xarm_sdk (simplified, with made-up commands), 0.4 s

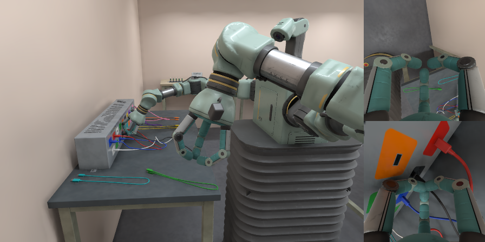R 715 -358 49, 56 1 -83, -83 -3 -56, 0, tips 0 -4 131, 7 4 132, -7 4 132. L 419 410 269, 36 13 -93, 87 32 38, 12, tips 0 14 132, 12 -7 132, -12 -7 133. Base. Camera 459 829 487, -4 -95 -30, -100 4 -2
right.set_servo_cartesian([715.2, -357.9, 49.5, -145.9, -0.5, -88.2])
right.set_gripper_position(0)
right.move_thumb(0.0, -3.5, 131.3)
right.move_index(7.3, 4.0, 132.1)
right.move_middle(-6.7, 3.8, 131.9)
left.set_servo_cartesian([419.0, 409.6, 269.2, 157.8, 0.3, 110.1])
left.set_gripper_position(74)
left.move_thumb(0.0, 14.4, 132.5)
left.move_index(12.2, -7.1, 132.5)
left.move_middle(-12.1, -7.3, 132.6)
base.move(0.0, 0.0, 0.0)

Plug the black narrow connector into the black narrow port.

right.set_servo_cartesian([726.1, -356.8, 49.8, -142.2, -0.8, -88.3])
right.set_gripper_position(105)
right.move_thumb(0.0, 11.5, 116.4)
right.move_index(-16.0, -9.4, 107.4)
right.move_middle(17.2, -9.4, 107.8)
left.set_servo_cartesian([419.6, 409.5, 268.9, 157.9, 0.2, 110.1])
left.set_gripper_position(76)
left.move_thumb(0.0, 14.4, 132.6)
left.move_index(12.2, -7.3, 133.0)
left.move_middle(-12.1, -7.5, 133.1)
base.move(0.1, 0.0, 0.0)
